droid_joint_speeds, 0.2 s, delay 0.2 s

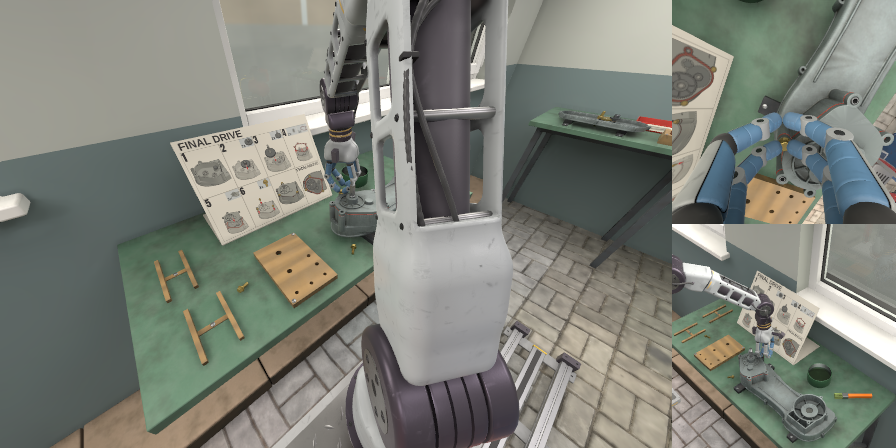R joints 29 23 103 -6 52 127, 768 -274 123, -1 -8 -100, -88 -46 5, 0, tips 18 -9 145, 18 7 145, -18 10 146, -18 -10 146. Torso joints 328. Base. Head -39 40. Camera 303 136 490, 59 -48 -64, -63 -77 0

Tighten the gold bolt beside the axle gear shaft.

[0.01, 0.01, -0.01, 0.03, 0.01, 0.00, 0.93, 0.000, -0.022, 0.004, 0.000, 0.037, 0.005, 0.000, 0.037, 0.007, 0.000, -0.023, 0.003, 0.000, 0.000, 0.000, 0.00, 0.00, 0.00]
